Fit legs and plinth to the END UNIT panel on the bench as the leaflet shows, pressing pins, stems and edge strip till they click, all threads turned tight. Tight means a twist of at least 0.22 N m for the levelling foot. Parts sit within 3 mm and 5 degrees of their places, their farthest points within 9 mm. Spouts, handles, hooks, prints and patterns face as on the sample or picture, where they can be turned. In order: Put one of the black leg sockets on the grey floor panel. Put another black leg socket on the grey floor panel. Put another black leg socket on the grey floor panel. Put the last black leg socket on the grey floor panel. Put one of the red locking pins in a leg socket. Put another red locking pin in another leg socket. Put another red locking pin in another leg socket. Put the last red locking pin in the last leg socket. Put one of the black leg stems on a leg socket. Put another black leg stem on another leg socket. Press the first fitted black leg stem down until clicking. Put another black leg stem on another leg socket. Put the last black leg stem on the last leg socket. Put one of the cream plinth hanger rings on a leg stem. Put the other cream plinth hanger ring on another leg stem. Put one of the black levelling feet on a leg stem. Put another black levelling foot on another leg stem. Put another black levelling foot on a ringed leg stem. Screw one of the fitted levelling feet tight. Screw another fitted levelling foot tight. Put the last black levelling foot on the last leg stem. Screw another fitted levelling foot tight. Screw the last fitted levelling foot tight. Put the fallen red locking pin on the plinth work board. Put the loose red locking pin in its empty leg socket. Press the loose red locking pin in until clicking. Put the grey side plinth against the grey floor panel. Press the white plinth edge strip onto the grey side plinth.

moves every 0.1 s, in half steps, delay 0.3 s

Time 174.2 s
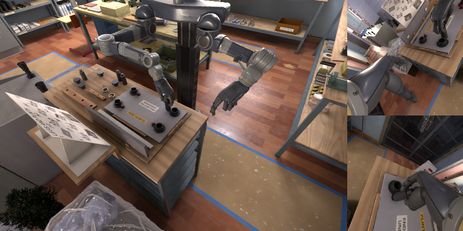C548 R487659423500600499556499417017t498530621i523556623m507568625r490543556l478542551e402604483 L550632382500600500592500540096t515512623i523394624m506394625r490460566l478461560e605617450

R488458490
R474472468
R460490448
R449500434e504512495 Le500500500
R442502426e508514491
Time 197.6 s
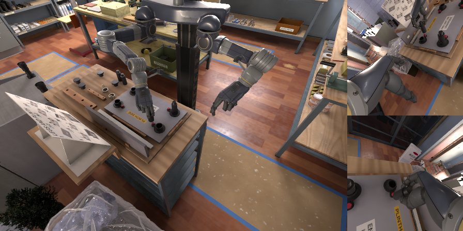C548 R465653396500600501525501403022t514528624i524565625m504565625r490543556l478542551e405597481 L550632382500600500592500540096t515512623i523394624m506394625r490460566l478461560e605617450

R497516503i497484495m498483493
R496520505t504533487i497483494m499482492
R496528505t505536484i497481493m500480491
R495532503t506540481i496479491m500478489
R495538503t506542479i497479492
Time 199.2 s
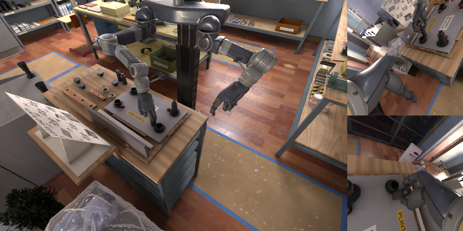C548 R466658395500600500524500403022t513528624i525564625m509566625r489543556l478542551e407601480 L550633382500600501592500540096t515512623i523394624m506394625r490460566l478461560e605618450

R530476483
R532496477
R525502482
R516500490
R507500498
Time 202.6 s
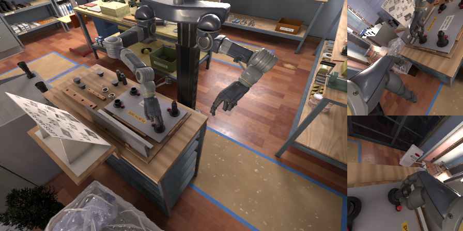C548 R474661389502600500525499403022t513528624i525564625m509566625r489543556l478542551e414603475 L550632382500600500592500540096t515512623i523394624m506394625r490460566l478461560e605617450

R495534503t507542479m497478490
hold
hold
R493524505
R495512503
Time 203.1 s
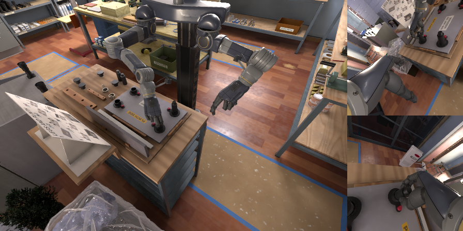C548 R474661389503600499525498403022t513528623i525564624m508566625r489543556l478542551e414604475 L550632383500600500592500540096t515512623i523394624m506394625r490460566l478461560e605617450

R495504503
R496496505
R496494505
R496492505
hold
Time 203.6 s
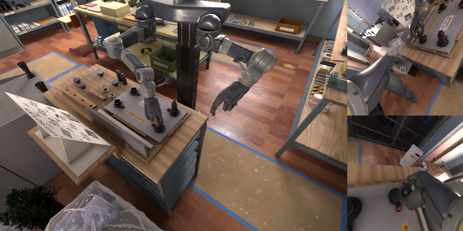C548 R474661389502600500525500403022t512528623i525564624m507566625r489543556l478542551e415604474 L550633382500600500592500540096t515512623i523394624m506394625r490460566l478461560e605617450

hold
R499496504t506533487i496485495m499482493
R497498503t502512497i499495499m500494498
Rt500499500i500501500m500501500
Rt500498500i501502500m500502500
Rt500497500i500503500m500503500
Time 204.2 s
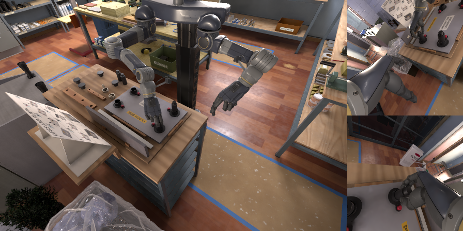C548 R474661389502600500525500403023t512528623i525564625m507566625r489543556l478542551e414604475 L550632382500600500592500540096t515512623i523394624m506394625r490460566l478461560e605617450

R499498504t500497500i500503500m500503500
R500488503t501492500i499510500m499509500r500498504l501498504e504488498 Le498500496
R502472504t502495500i499506500m499504500r500499504l500499503
R504454508t503495500i499505500m500504500r501498506l501498506
R508442515m500501500r500499503
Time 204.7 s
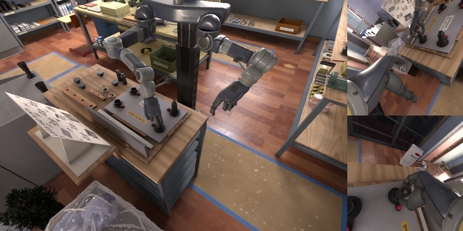C548 R474660390502600501524500403032t512523624i525569625m507571625r489543556l478542551e414604475 L550632382500600500592500540096t515512623i523394624m506394625r490460566l478461560e605617450

R518448531t501498501r500500502l500500503
R530462546r500500502l500500502e498466506
R541480560499500502500i499501500
R548496571r500500502
R551506574r500500502l501500501
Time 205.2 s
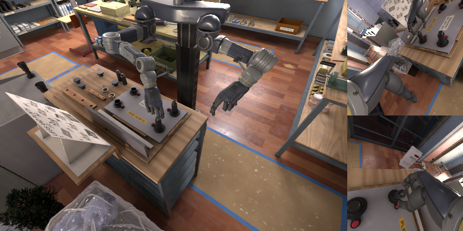C548 R477648394502600500524500403044t515517624i524576625m506576625r490541562l478540558e414597475 L550632382500600500592500540096t515512623i523394624m506394625r490460566l478461560e605617450

R549510572500500503500e507486498
R539508559e512486495
R528506542r500499501e508492496
R515506526
R508504515
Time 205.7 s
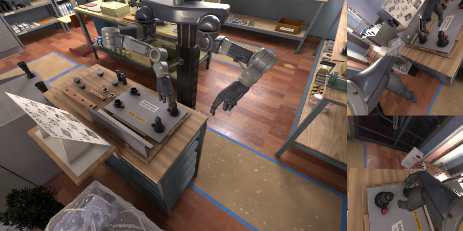C548 R490649412500600499524500403045t515517625i523576625m506576626r490541565l479539559e413591477 L550632382500600500592500540096t515512623i523394624m506394625r490460566l478461560e605617450

R505502509
R502500507
R501498506
hold
hold
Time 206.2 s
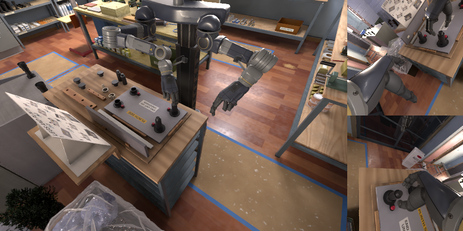C548 R494650417500600500524500403045t515517625i523576625m506576626r490540566l479539559e415590476 L550632382500600500592500540096t515512623i523394624m506394625r490460566l478461560e605617450

hold
hold
hold
R500500503
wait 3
R502506504
R505514504
R503522503
R500526503
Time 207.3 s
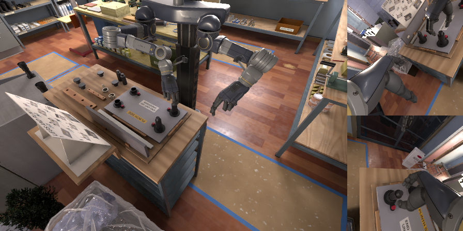C548 R494650417500600500524500403045t515517625i523576625m506576626r490540566l479539559e415590476 L550632382500600500592500540096t515512623i523394624m506394625r490460566l478461560e605617450

R499526504
R499526504t500505500i500497501m500495500
R499522502t500506500i500496501e503510497
R499518502t500506500i500495500m500495500e505506497
R499510502t500505500i500493500m500494500e504500498
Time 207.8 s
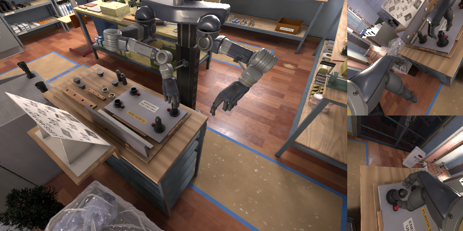C548 R495656417500600500524500403045t515517625i523576625m506576626r490540566l479539559e416594475 L550632382500600500592500540096t515512623i523394624m506394625r490460566l478461560e605617450

Rt500505500i500493500m500495500e500500500
Rt500505500i500494500m500494500
R499498504t500501500i500493500m500499500
Rt501510497i500494498m500496498
Rt503528491i498487496m499488495r500500498l500500498
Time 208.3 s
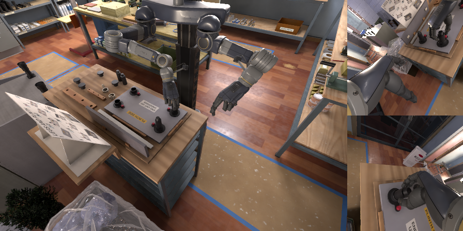C548 R495660417500600500525500403029t515524625i523568626m506568626r490540566l479539559e416595474 L550632382500600500592500540096t515512623i523394624m506394625r490460566l478461560e605617450

Rt505541481i497481492m499481491r500500497
Rt504533487i498484494m499485493r500500497l501500497
Ri498483494m500484493r500500497
Rr500500497l501501498
Rr500500497l500500498
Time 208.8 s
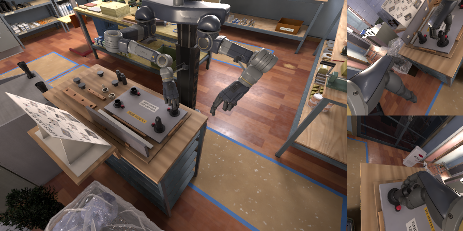C548 R495660417500600500524500403023t515527624i524565626m506566625r490540564l479539558e416595474 L550632382500600500592500540096t515512623i523394624m506394625r490460566l478461560e605617450

hold
Rr500501497l500500498
R499506502
R497512503r500501498l500501498
R497516503
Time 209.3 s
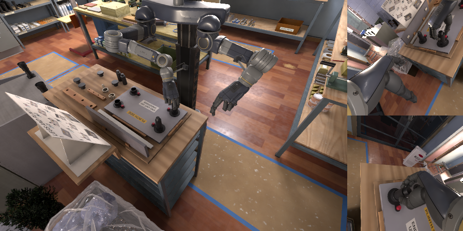C548 R494660417500600500524500403023t515528624i525565625m507566625r490540560l479539554e416595474 L550632382500600500592500540096t515512623i523394624m506394625r490460566l478461560e605617450

R496520502t505536484i496481493m499482492r500501498l500501498
R495528503t505540481i496480492m499480491
R493532502t506544478i496478491m498479490r499501499l500501499
R493532502r499502499
R493530502m499479491
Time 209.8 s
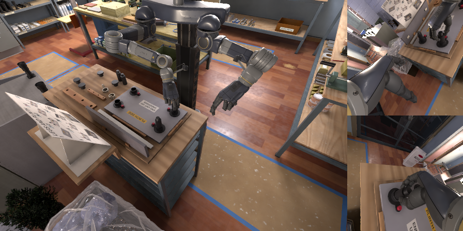C548 R495661417501600499525499403023t515527624i525564625m507565624r490542557l478541552e416596474 L550632383500600500592500540096t515512623i523394624m506394625r490460566l478461560e605617450

R494520501
R496510502
R497502503
R499494504
R499492504
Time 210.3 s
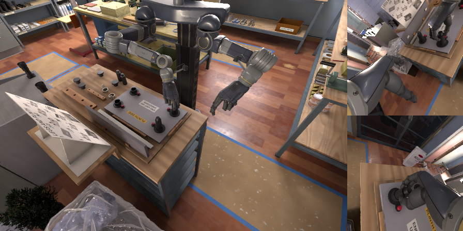C548 R494661417500600499524499403022t515528624i526563625m506565625r490543556l478542551e416596474 L550632382500600500592500540096t515512623i523394624m506394625r490460566l478461560e605617450

R500490503
hold
hold
hold
hold
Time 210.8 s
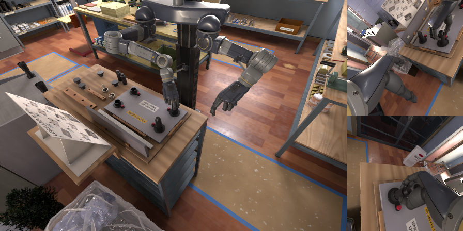C548 R494661417500600500524500403022t515528624i526563625m506565625r490543556l478542551e416596474 L550632382500600500592500540096t515512623i523394624m506394625r490460566l478461560e605617450

R500496503t502524492i497489496m499489495
R500498503t500501500i500500501m500499500e503492500
Rt500499500i500501500m500501500e504496498
Rt500498500i500502500m501503500
Rt500498499i500503499m500504499
R499498502t500493500i500508500m500508500r500499502l500499501
R500486503t500492500i499509500m500508500r501496504l501497503
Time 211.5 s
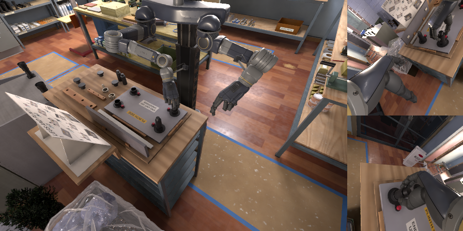C548 R495661417500600500524500403026t515525624i526565626m506567626r490543556l478542551e416595474 L550632382500600500592500540096t515512623i523394624m506394625r490460566l478461560e605617450

R498470506t500497500i498505500m500503500r500499505l501498505
R490450512500498500500t500498500i498504500m500502500r500499503l501499503
R479438519500494500500r500501504l500500502e478464520
R463442535500488500500r500500504l500500502
R447458547500482500500m500501500
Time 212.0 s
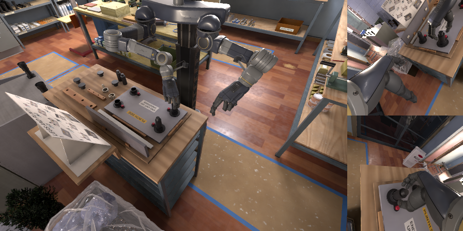C548 R494656418500600500525500403042t515518624i525574625m506575625r490541560l479539555e416594475 L550632382500600500592500540096t515512623i523394624m506394625r490460566l478461560e605617450

R446478546500484500500r500500502l501500502
R451494543500486500500r500500502e450496544
R447502547500482500500r500499501l500500502
R437504557502476501500r500499501
R426506566503474500500l500500501e429524584
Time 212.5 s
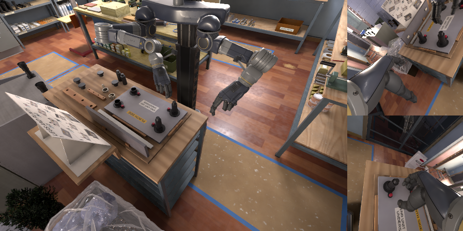C548 R483645427500600499536499407044t515517624i524576625m506577625r490541565l479539558e403588485 L550632382500600500592500540096t515512623i523394624m506394625r490460566l478461560e605617450

R420506571501474498500e432524600
R417506571500472500500e439534608
R417506571500472500500e450540612
R417506571502472501500e461542616
R417506571502472501500e473546616
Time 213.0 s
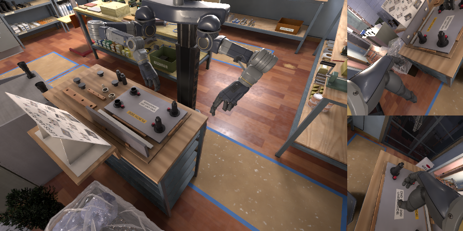C548 R464647444500600500556500417044t515517624i524576625m506577625r490540566l478539559e385592506 L550632382500600500592500540096t515512623i523394624m506394625r490460566l478461560e605617450

R417506571502472501500e484550609
R417506571502472501500e497548604
R417508571502472501500e506544596
R416510573502472501500e513538587
R416508573503470500500e517528577
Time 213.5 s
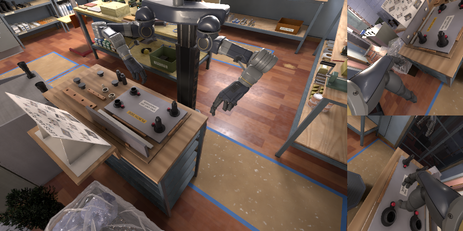C548 R441648463500600499576500435044t515517624i524576625m506577625r490540566l479539559e376604538 L550632382500600500592500540096t515512623i523394624m506394625r490460566l478461560e605618450

R417506571503470500500e519522565
R418508570502472501500e520518551
R422512565502474501500e518514541
R438512552502480501500e513506529
R454510540503486503500
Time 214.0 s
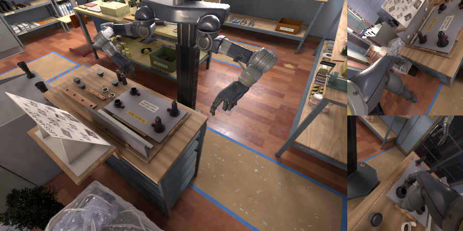C548 R419650482500600499591499458044t515517624i524576625m506577625r490540566l479539559e380614563 L550632382500600500592500540096t515512623i523394624m506394625r490460566l478461560e605617450

R471506525504490501500
R483504514
R492502509502498501500
R495502506
R499500504500498500500
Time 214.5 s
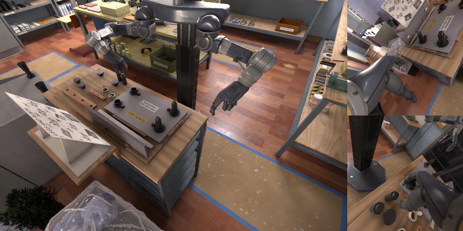C548 R405652493500600500596499472044t515517624i524576625m506577625r490540566l479539559e383616571 L550632382500600500592500540096t515512623i523394624m506394625r490460566l478461560e605617450

hold
hold
hold
hold
hold
R502500501
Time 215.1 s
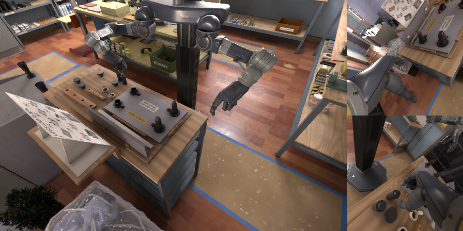C548 R405653494500600500596500473044t515517624i524576625m506577625r490540566l479539559e383617572 L550632382500600500592500540096t515512623i523394624m506394625r490460566l478461560e605617450

hold
R502500501
R502500501
hold
R500502503
R502510507
R504522511
R502528510
R501532508e506510508
R501534506
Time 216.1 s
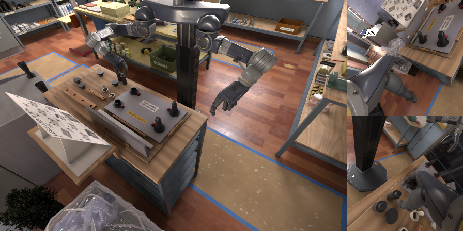C548 R405655494500600500596500473044t515517624i524576625m506577625r490540566l479539559e384617572 L550632382500600500592500540096t515512623i523394624m506394625r490460566l478461560e605617450

R500532503t500504500i500496500m500496500
R499528502t500505500i500495500m500495500
R500522503i500495500m500495500
R502512501t500504500i500495500m500495500
R502504501t500504500i500495500m500495500
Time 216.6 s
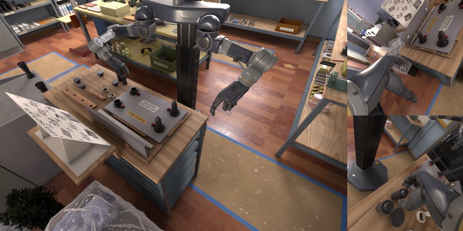C548 R405664495500600500596500473041t515519624i524574625m506575625r490540566l479539559e386622574 L550632382500600500592500540096t515512623i523394624m506394625r490460566l478461560e605617450

Ri500495500m500495500
Rt500504500i500495500m500495500
Rt500499500i500495500m500499500
Rt500501500i500499500m500499500
Rt502518496i498493498m500492497r500500499l500500499
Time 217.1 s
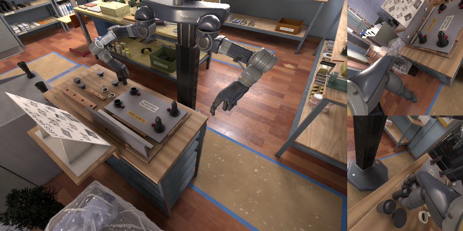C548 R405666495500600500596500473028t515524624i524566625m506567625r490540566l479539559e386624574 L550632382500600500592500540096t515512623i523394624m506394625r490460566l478461560e605617450

Rt503533489i498487495m499485494r500500497l501500497
Rt503533487i498485494m499485493
Rt503532487i498483494m499483492r500500497l501501497
Rt503531488r500500497
Rr500500497l500500498
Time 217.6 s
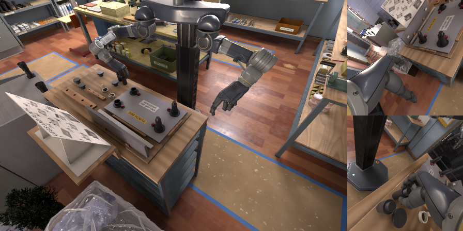C548 R405666495500600500596500473023t515527624i524564625m506566625r490540564l479539557e386624574 L550632382500600500592500540096t515512623i523394624m506394625r490460566l478461560e605617450

R500498503m500483493r500500497l500500498
R500488503
R500476500r500501497l500501498
R501466498e491478492
R501460496
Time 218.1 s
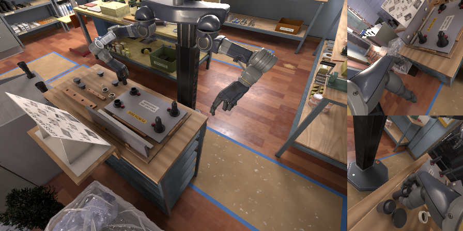C548 R405666495500600500596500473023t515527624i525564625m507566625r490540560l479540554e386624574 L550632382500600500592500540096t515512623i523394624m506394625r490460566l478461560e605617450

R502466486500506500500t504532488r499501499l500501499
R500478472500516500500
R501486452500524500500
R504490433500530500500t505532488r500501499l500501499e481486461
R502490432500528500500
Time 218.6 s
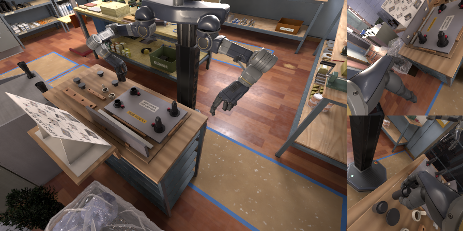C548 R405657493500600500595500469023t514527624i525564625m507566625r490541557l478541552e384619572 L550632382500600500592500540096t515512623i523394624m506394625r490460566l478461560e605617450

R502492439499524502500t505534486i496483494m498482492r500501499
R504492446499524502500t505536485i496482494m498481492
R504492449499526502500t505538484i496481493m499480491
R503490440497530500500t505538483r500501500e490486463
R502488429498532499500e488478456
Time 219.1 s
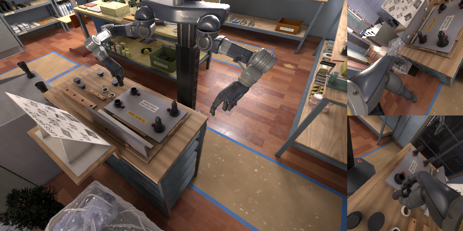C548 R406654475500600500585501447023t515527624i525564625m506565625r490542556l478542551e380616562 L550632382500600500592500540096t515512623i523394624m506394625r490460566l478461560e605617450

R502488426500532500500t506540482i496480492m499479491
R502488432499530502500t506543479i496477491m499477489
R503490450497524500500
R501492467497516500500
R500496482500510500500t506542480i495481492m493479490
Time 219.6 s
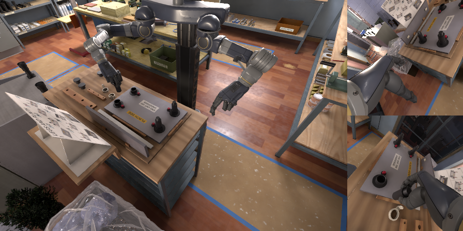C548 R406652457500600501566501425023t515527624i524564625m507565626r490543556l478542551e377612551 L550632382500600500592500540096t515512623i523394624m506394625r490460566l478461560e605617450

R501498490500506500500t506535486i495485494m493482492r500500499
R501498496t507533487i496486495m495483492
R501498498499502502500
R500498500i497484494m500484493
hold
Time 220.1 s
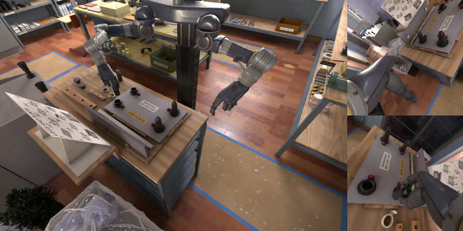C548 R407650449500600500557500418023t515527624i524563625m506565625r490543556l478542551e376610544 L550632382500600500592500540096t515512623i523394624m506394625r490460566l478461560e605617450

hold
Rt502532487
hold
R500500503
Rt501532487
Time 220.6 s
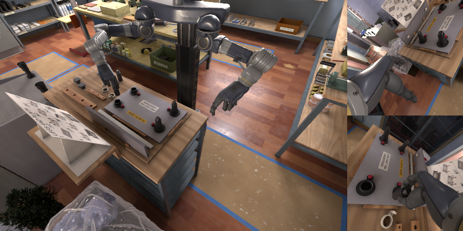C548 R407650448499600500556500417023t518527624i523564626m506564625r490543555l478542551e376609544 L550632382500600500592500540096t515512623i523394624m506394625r490460566l478461560e605617450

hold
hold
R501500493e499492489
R501502480t500532487
R501504467501500498500
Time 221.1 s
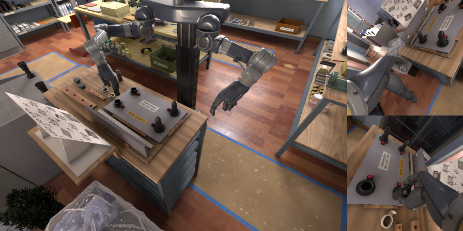C548 R407650449499600500556500417023t517526624i523564625m506565625r490543555l478542551e376609544 L550632382500600500592500540096t515512623i523394624m506394625r490460566l478461560e605617450

R502508460
R501512464
R501516477
R501518490
R500520500
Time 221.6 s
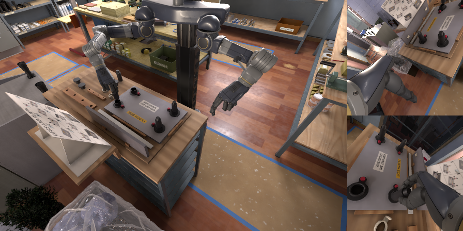C548 R407652440500600501556501417023t515526624i523564625m506565625r490543555l478542551e376609537 L550632382500600500592500540096t515512623i523394624m506394625r490460566l478461560e605617450

R500522503e500506503
R500524503
R500522503
R499518502
hold
